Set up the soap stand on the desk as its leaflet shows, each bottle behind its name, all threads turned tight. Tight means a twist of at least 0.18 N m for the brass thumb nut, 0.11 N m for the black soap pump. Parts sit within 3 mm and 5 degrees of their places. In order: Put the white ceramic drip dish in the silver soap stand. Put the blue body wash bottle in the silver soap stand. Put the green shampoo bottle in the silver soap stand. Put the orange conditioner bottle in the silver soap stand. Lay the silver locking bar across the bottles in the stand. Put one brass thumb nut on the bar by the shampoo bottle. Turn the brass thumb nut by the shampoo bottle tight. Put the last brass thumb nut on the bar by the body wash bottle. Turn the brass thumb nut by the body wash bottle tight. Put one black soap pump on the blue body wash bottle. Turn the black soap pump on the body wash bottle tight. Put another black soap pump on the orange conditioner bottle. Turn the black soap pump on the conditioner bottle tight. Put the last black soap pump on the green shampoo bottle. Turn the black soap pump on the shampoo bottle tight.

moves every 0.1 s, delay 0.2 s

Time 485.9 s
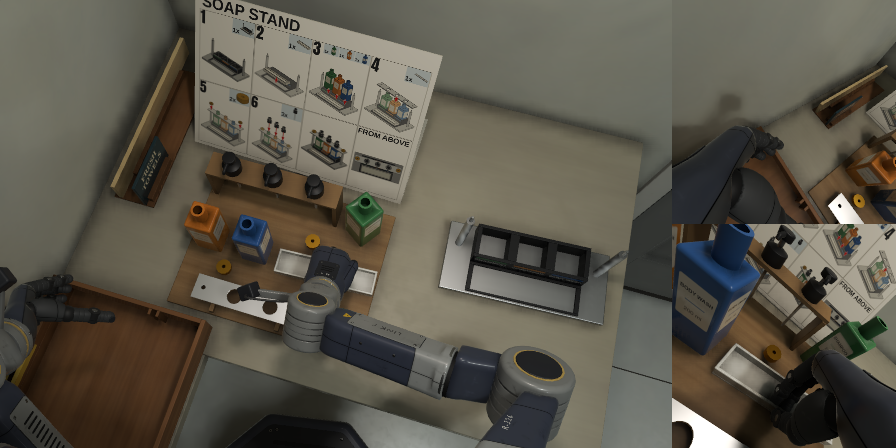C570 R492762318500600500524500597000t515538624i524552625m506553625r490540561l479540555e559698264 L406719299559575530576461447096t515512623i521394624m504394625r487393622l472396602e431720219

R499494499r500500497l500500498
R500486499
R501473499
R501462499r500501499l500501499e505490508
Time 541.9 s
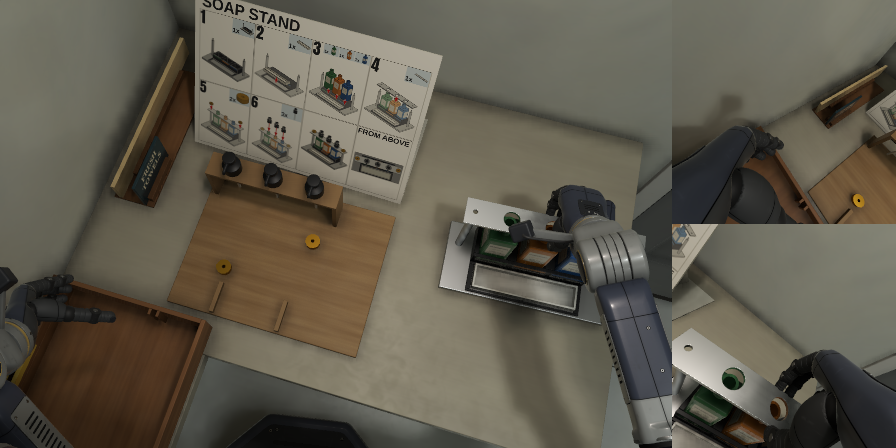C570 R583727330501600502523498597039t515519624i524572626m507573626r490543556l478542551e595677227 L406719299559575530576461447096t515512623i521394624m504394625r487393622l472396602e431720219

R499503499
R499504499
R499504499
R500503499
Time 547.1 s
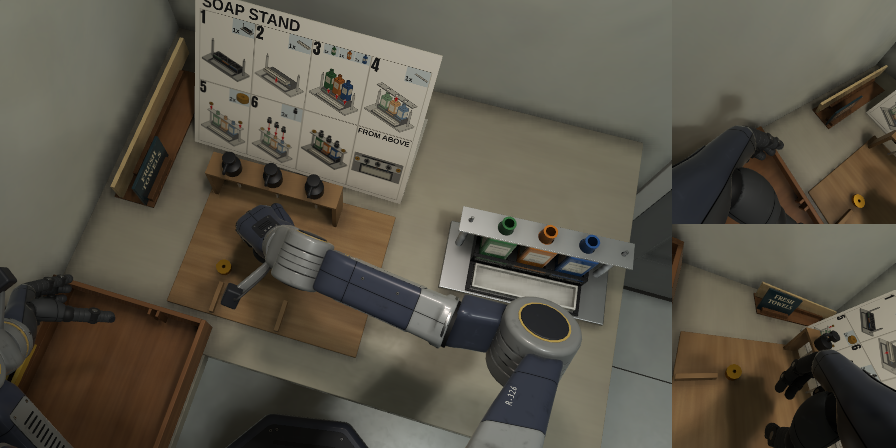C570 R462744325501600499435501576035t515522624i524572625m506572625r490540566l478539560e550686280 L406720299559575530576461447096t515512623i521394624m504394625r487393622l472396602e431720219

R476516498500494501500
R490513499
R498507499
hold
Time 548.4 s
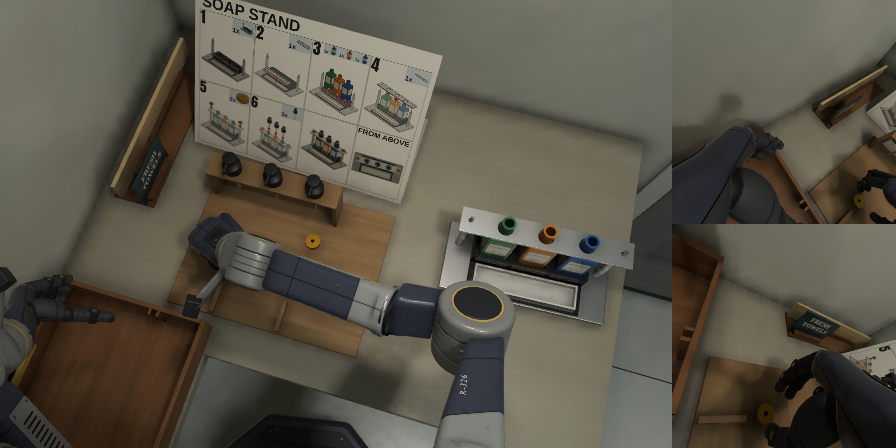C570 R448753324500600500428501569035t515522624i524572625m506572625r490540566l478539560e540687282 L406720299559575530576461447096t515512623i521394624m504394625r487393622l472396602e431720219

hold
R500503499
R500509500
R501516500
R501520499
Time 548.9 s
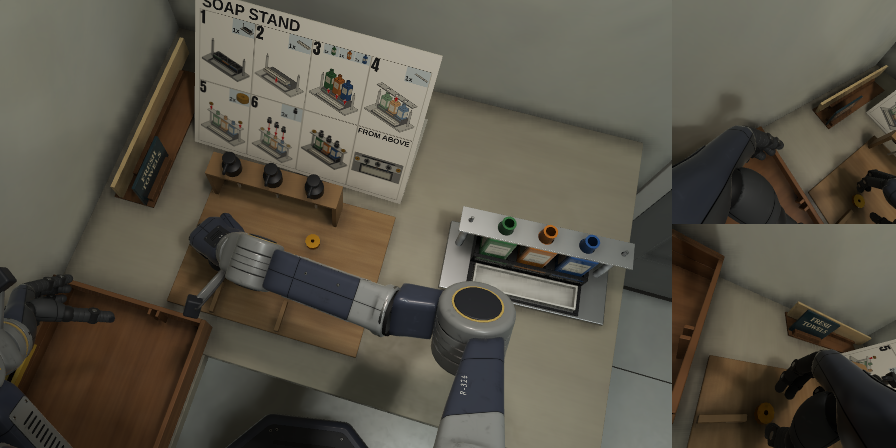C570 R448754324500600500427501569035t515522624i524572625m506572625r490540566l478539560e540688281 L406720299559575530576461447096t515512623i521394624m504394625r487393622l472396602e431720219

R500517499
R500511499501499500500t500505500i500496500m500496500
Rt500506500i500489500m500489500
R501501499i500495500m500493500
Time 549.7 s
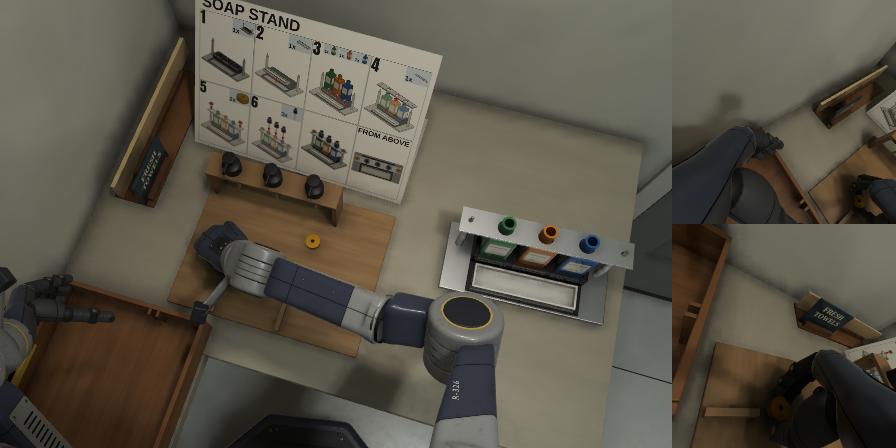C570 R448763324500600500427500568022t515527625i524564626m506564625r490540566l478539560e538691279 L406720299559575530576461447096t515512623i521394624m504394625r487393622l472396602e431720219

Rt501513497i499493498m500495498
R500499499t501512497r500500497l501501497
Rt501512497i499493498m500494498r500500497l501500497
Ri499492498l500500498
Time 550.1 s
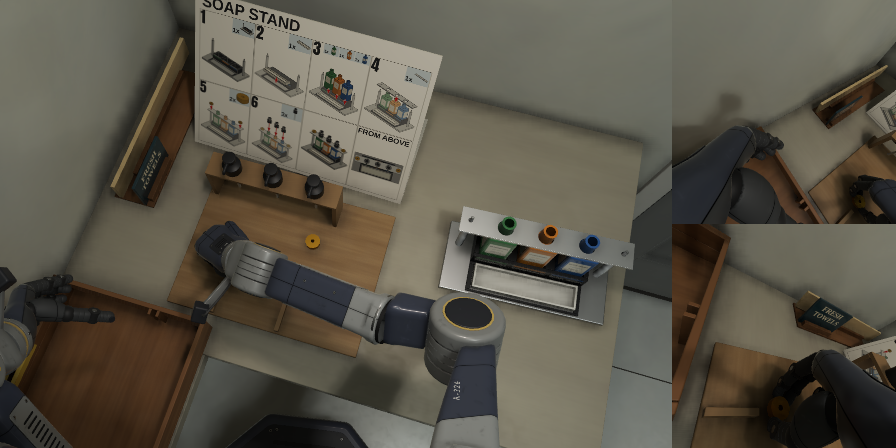C570 R448763324500600500427500569019t515529624i524563625m506562625r490540563l479539557e538691279 L406720299559575530576461447096t515512623i521394624m504394625r487393622l472396602e431720219

R501496499r500500497l500500498
R501491499e502494504
R502481500r500501497l500501498e505491506
R504468499e510488507
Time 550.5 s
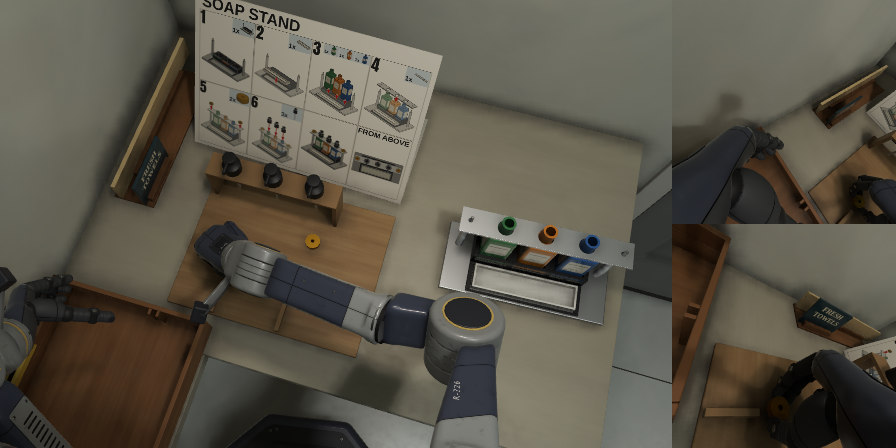C570 R448762324500600500427500569019t515529624i524563626m507562625r490540560l479540554e539690280 L406720299559575530576461447096t515512623i521394624m504394625r487393622l472396602e431720219

R512461500500499500500e518485506
R523460502500498500500t502512497r500501498l500501498e526483504
R534466503500497500500e533484499
R543475504500496500500e538486493
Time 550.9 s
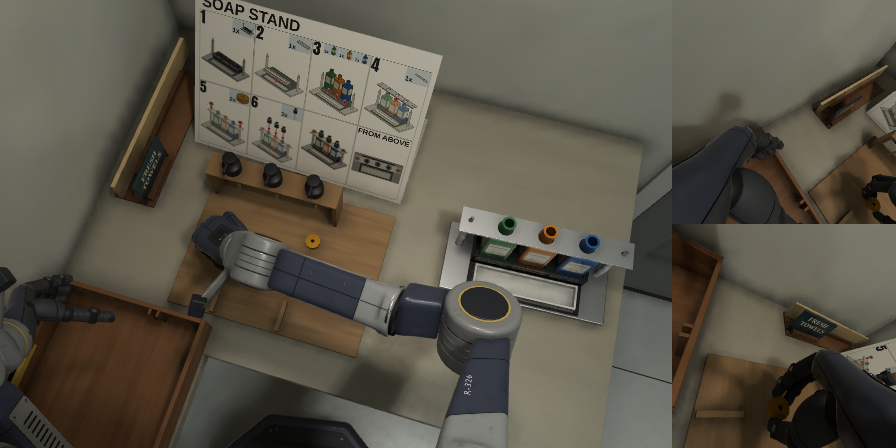C570 R451748325500600501427500568019t515529624i524563626m507562625r490541558l479541552e547684282 L406720299559575530576461447096t515512623i521394624m504394625r487393622l472396602e431720219

R548483505499495500500r499501499
R550488505499495500500
R550489505500495500500
R549489505500495499500e533488482
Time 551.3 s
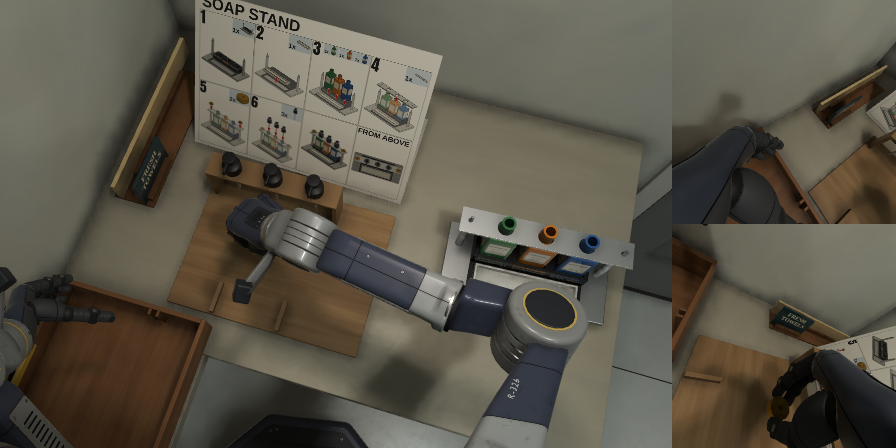C570 R471738327500600500422500563019t515529624i524563626m507562625r490542556l478541551e564679277 L406719299559575530576461447096t515512623i521394624m504394625r487393622l472396602e431720219

R549490506499495499500e529487482
R550490506499495500500e526491480
R550490506500495500500e523494479
R550490505500495500500e520495480
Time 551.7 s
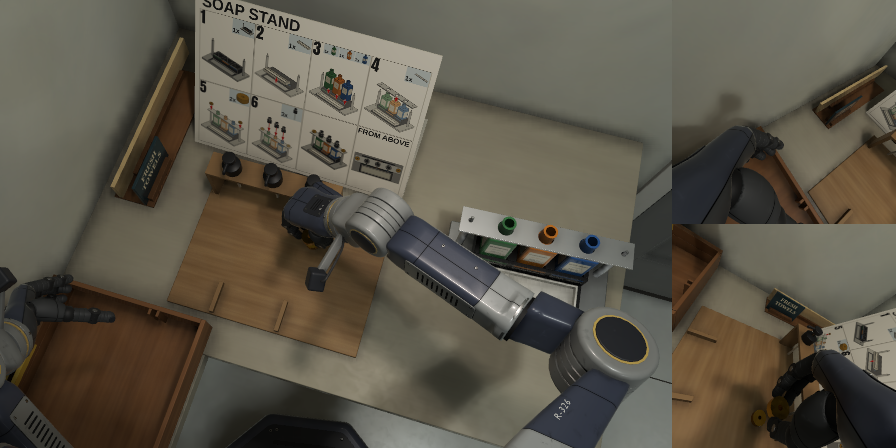C570 R493733330500600500418500557019t515529624i524563626m507562625r490542556l478541551e578675268 L406719299559575530576461447096t515512623i521394624m504394625r487393622l472396602e431720219

R550489505500495499500
R549489505500495499500
R549490506500495500500
R549490506500495500500e509495489
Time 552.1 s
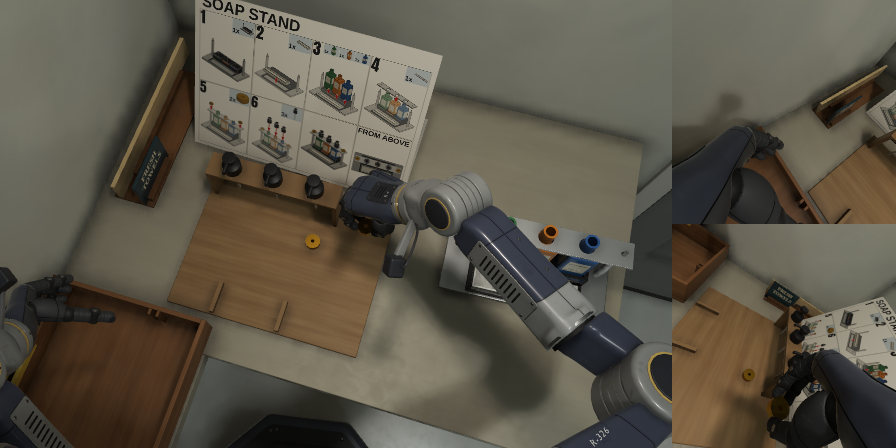C570 R515729333500600501414500551019t515529624i524563626m507562625r490542556l478541551e586673259 L406719299559575530576461447096t515512623i521394624m504394625r487393622l472396602e431720219

R549490505500495499500e507493493
R549490505500496499500e506492495
R546493505499496500500
R543497505500496500500
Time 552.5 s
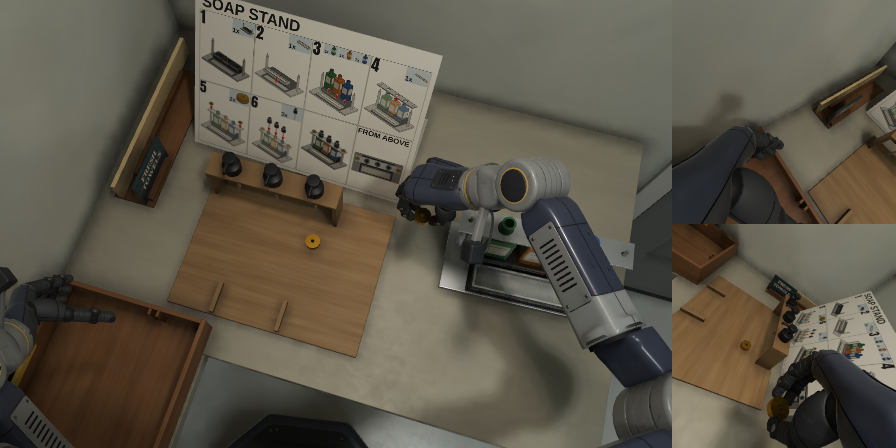C570 R537724335500600501410500544019t515529624i524563626m507562625r490542556l478541551e589671254 L406719299559575530576461447096t515512623i521394624m504394625r487393622l472396602e431720219

R532502503500497499500
R517507501500498499500
R506508500
R501505500
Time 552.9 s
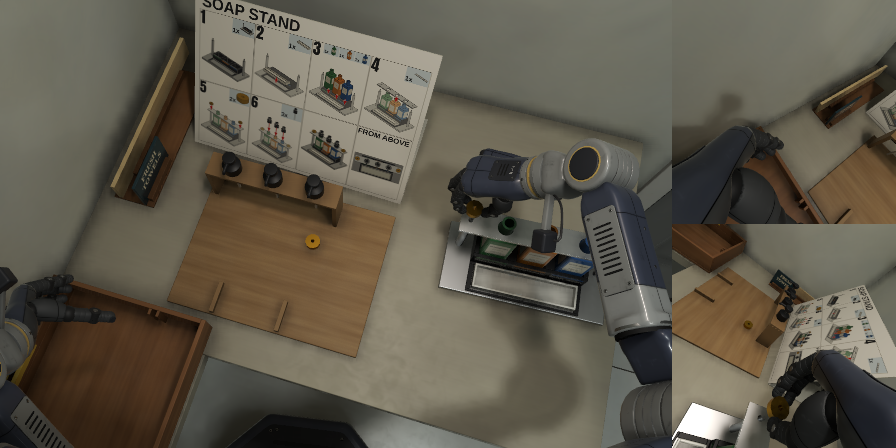C570 R554724337500600500408500540019t515529624i524563626m507562625r490542556l478541551e589671254 L406719299559575530576461447096t515512623i521394624m504394625r487393622l472396602e431720219

hold
R499501499
hold
hold
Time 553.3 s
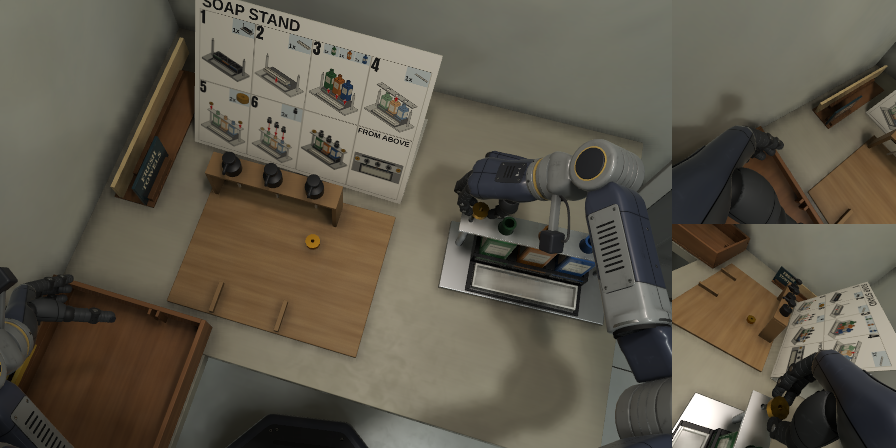C570 R555727338500600501408500539019t515529624i524563626m507562625r490542556l478541551e589672254 L406719299559575530576461447096t515512623i521394624m504394625r487393622l472396602e431720219

hold
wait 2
Rm499496499r500501500
R498499499
hold
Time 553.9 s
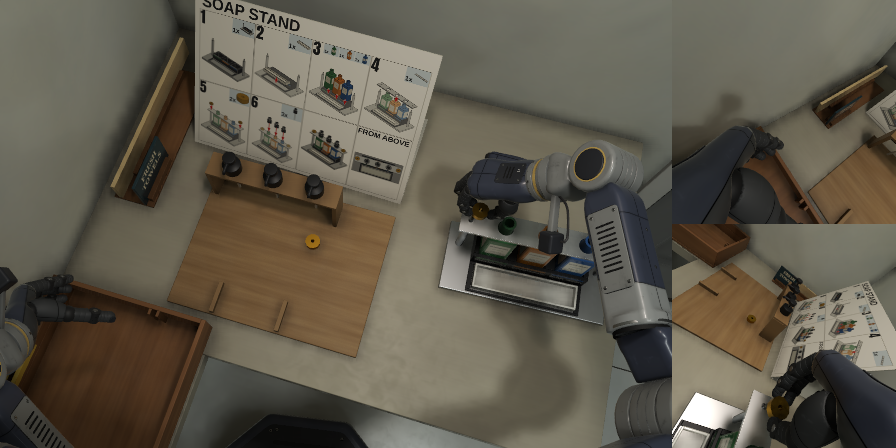C570 R555727338500600501408500539019t515529624i524563626m506562625r490542556l478541551e589672254 L406719299559575530576461447096t515512623i521394624m504394625r487393622l472396602e431720219

R498499499
hold
hold
hold
Re497506501
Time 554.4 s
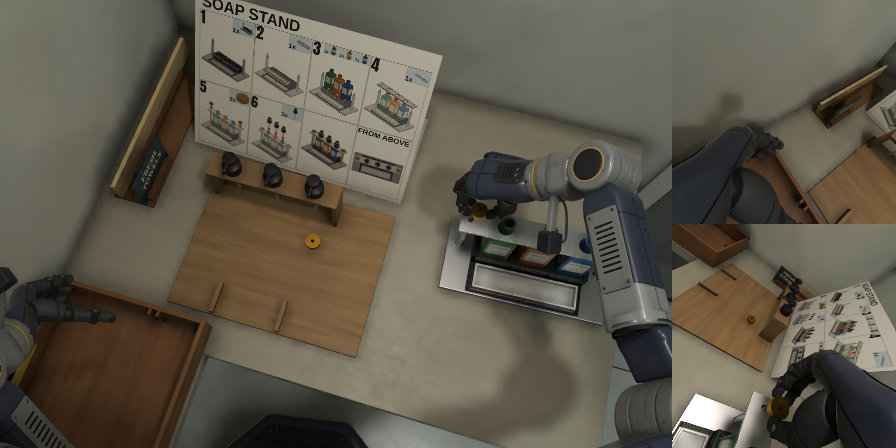C570 R555727338500600501408500539019t515529624i524563626m506562625r490543556l478541551e589672254 L406719299559575530576461447096t515512623i521394624m504394625r487393622l472396602e431720219

Re493515501
Re490520501
Re488520502
Re487519502
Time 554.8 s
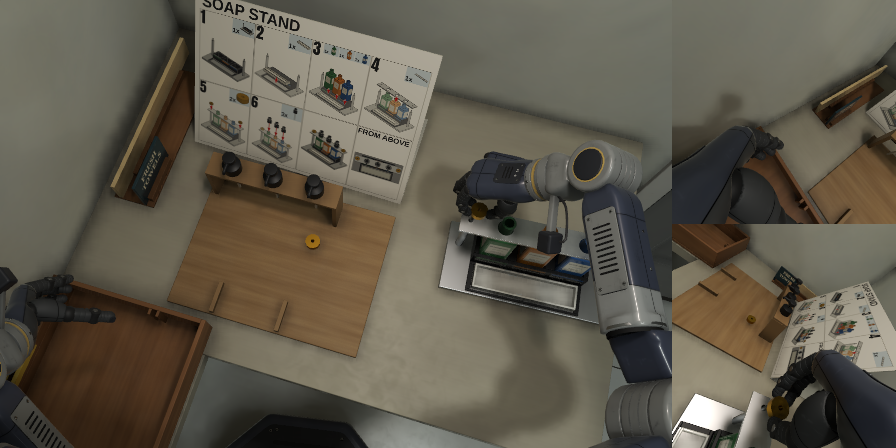C570 R555727338500600501408500539019t515529624i524563626m506562625r490543556l478541551e586678254 L406719299559575530576461447096t515512623i521394624m504394625r487393622l472396602e431720219

Re488517503
hold
Ri498492497
hold
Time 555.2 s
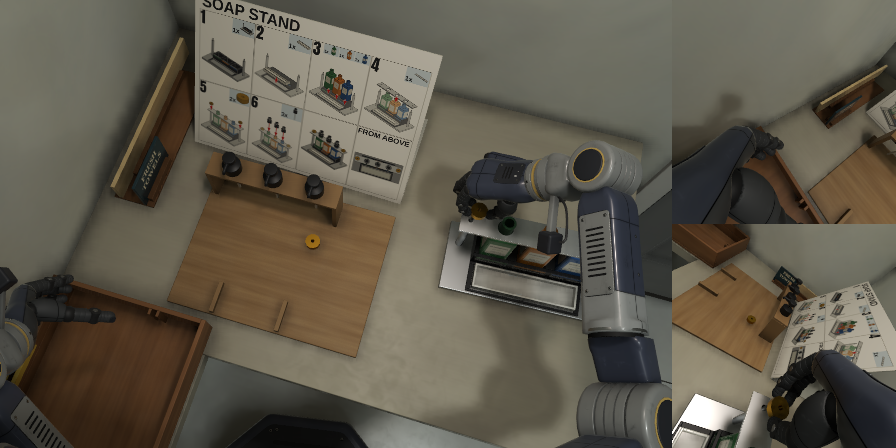C570 R555727338500600501408500539019t515529624i524563626m506562625r490543556l478541551e582685255 L406720299559575530576461447096t515512623i521394624m504394625r487393622l472396602e431720219

hold
R498502498
R497504497
R496505497
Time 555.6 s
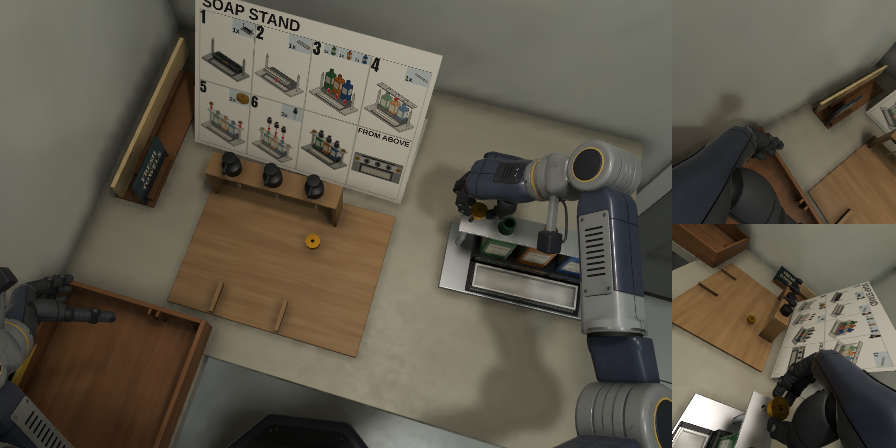C570 R554727338501600501408500539019t515529624i524563625m506561625r490543556l478541551e582685254 L406719299559575530576461447096t515512623i521394624m504394625r487393622l472396602e431720219

R496505498
R498505499
R499505499
R499504499
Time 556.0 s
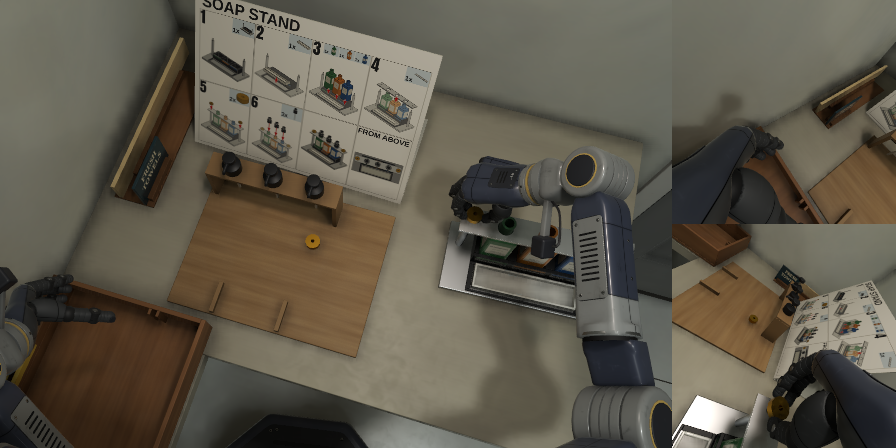C570 R553730337500600501408500539019t515529624i524563625m506561625r490543556l478541551e581686254 L406719299559575530576461447096t515512623i521394624m504394625r487393622l472396602e431720219

R499503499
R500502498
hold
hold
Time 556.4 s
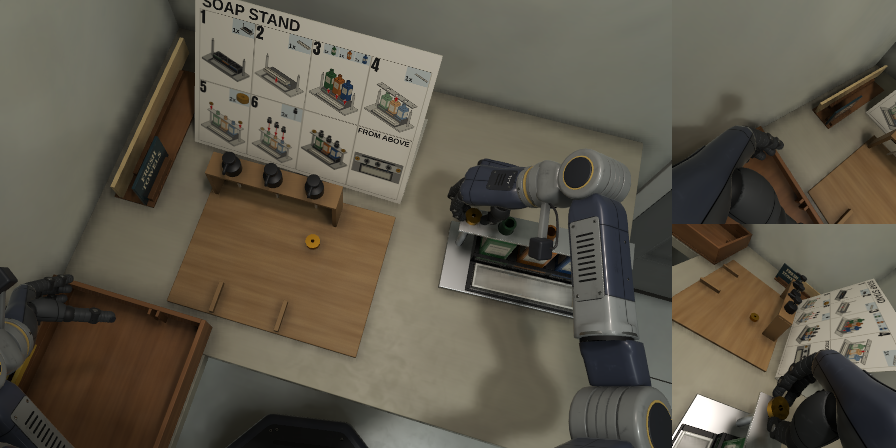C570 R553732337500600501408500539019t515529624i524563625m506562625r490543556l478541551e581687254 L406719299559575530576461447096t515512623i521394624m504394625r487393622l472396602e431720219

R500499499500506500500
R500499499499513500500
R500499499499523500500
R500499499500533500500
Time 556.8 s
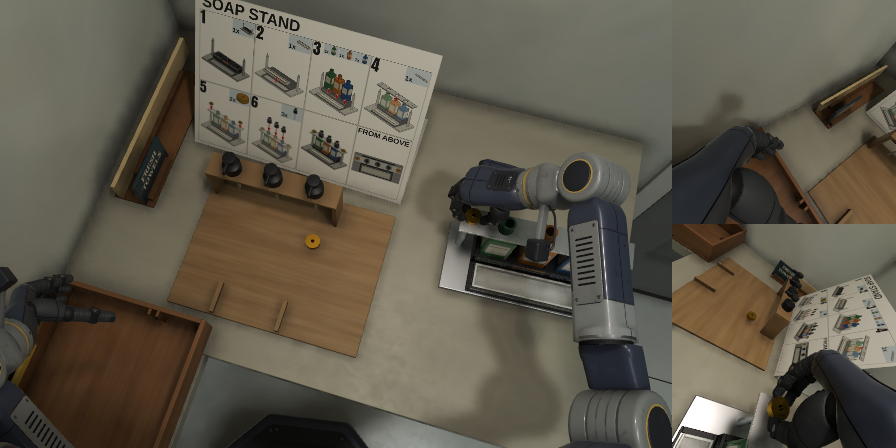C570 R553732337500600500412500548019t514529624i524563625m506562625r490543556l478541551e581688252 L406719299559575530576461447096t515512623i521394624m504394625r487393622l472396602e431720219

R500499498500541500500
R499499498500546500500
R499499499500548500500
R499499499501548500500
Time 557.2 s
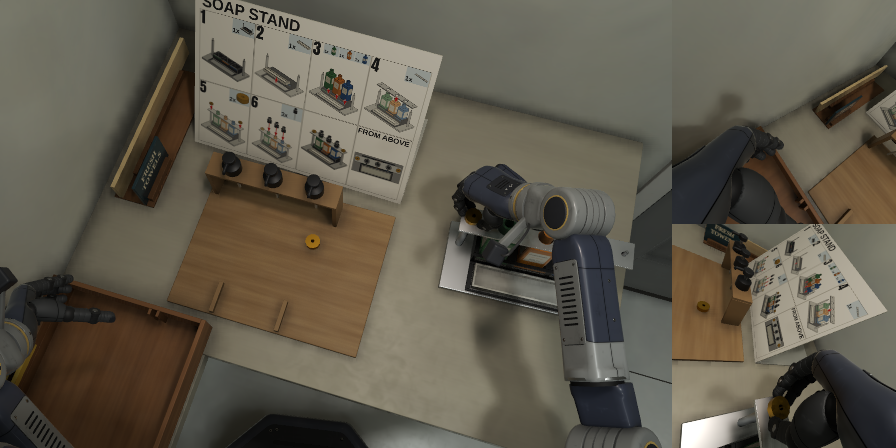C570 R553732337500600499454501589018t514529624i524563625m506562625r490543556l478541551e579697241 L406719299559575530576461447096t515512623i521394624m504394625r487393622l472396602e431720219

R499499499500549499500e482515502
R499499499500550499500
R499499499500551499500
R499499499500551500500e480502531
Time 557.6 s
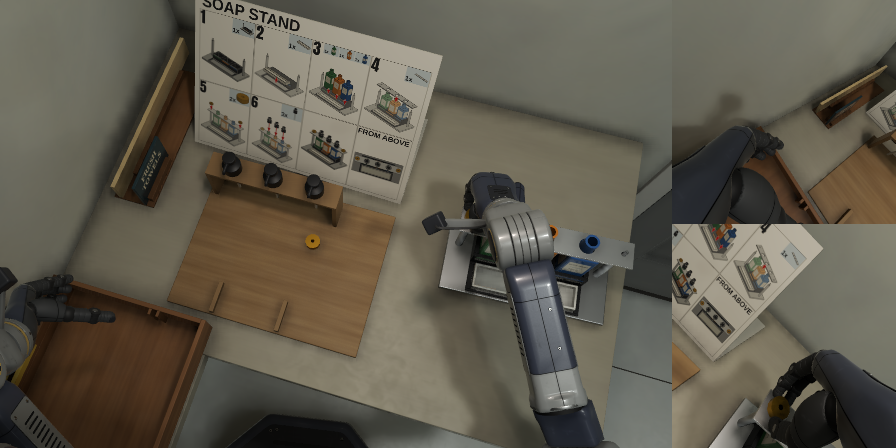C570 R553732337500600500527500596018t514529624i524563625m506562625r490543556l478541551e571704240 L406719299559575530576461447096t515512623i521394624m504394625r487393622l472396602e431720219

R499500499500551500500
R499499500499551499500
R499499500499551499500e477486544
R499499499499550499500t503510497i499493498m501496498
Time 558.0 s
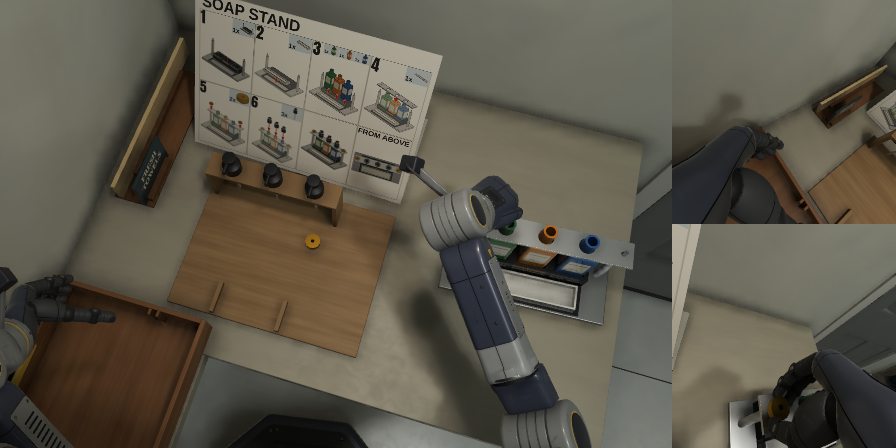C570 R553732337499600500587501549019t514529624i524563625m506562625r490543556l478541551e562704255 L406719299559575530576461447096t515512623i521394624m504394625r487393622l472396602e431720219

R499499499499534499500t502504499i499497499m500498499
R499499499499512500500t501500500i500501500m500501500
R499499499499484500500t501498500i500502500m499502500
R499499499500459500500t501497500i500503500m500503500e522510472
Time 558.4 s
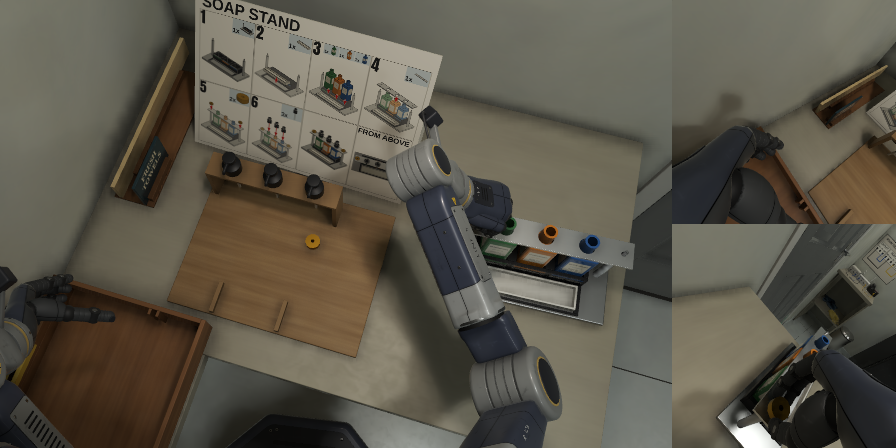C570 R553732337500600500600500502020t513528624i524563625m506563625r490543556l478541551e555700266 L406720299559575530576461447096t515512623i521394624m504394625r487393622l472396602e431720219

R499500499500448500500t500497500i500504500m500503500
R500500498499446500500i500503500m500502500
R500500499499446500500t500499500m500503500r500499502l500499501e522505461
R499500499500446501500i500501500r500500504l501497503
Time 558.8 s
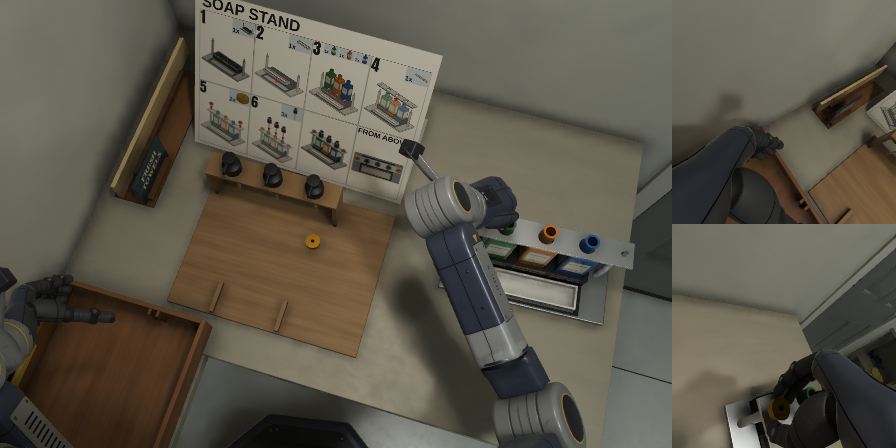C570 R553732337500600499574500567027t514525624i524568625m506566625r490543556l478541551e564704250 L406719298559575530576461447096t515512623i521394624m504394625r487393622l472396602e431720219

R499500499500447501500t501500500r500499503l501498505e523493473
R500499499501448501500m501501500r500498506
R501499499500449501500l500500502
R501500499500450501500r500499505l500500502
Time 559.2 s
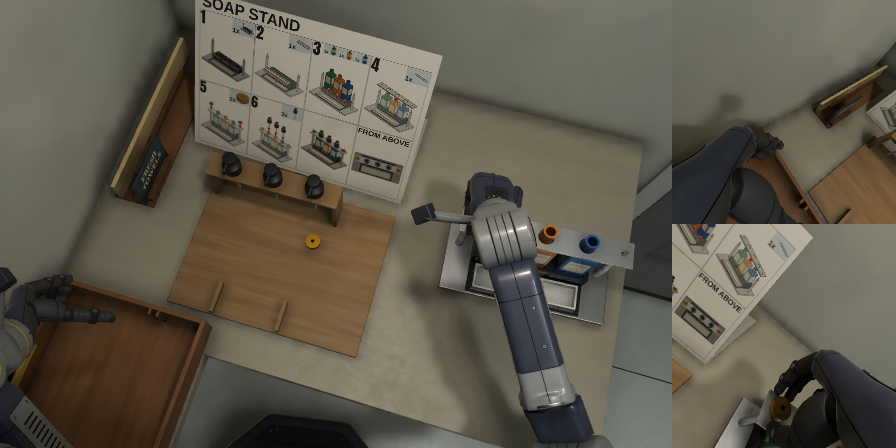C570 R553732337501600499502501600029t515525624i524569625m506568625r490541561l479539555e574702239 L406719299559575530576461447096t515512623i521394624m504394625r487393622l472396602e431720219

R501500499500450501500r500500502
R500499500500450501500r500500502l501500502
R499498500500448501500
R499498500500447501500l500500502
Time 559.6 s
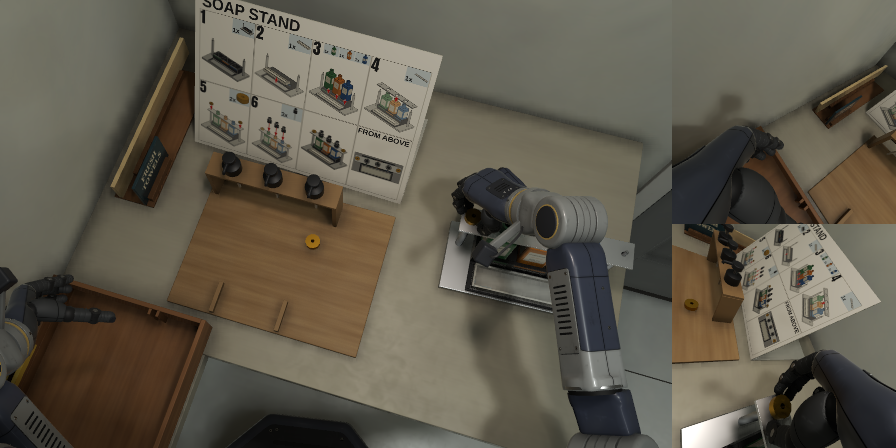C570 R554732337501600499432501573029t515524624i524569625m507569625r490540565l479539557e581692244 L406719299559575530576461447096t515512623i521394624m504394625r487393622l472396602e431720219

R499497500500457501500t500504500i500496500m500495500
R498497500500478501500l500500501
R499499499t500504500i500495500m500495500
Rt499500500i500498500m500499500
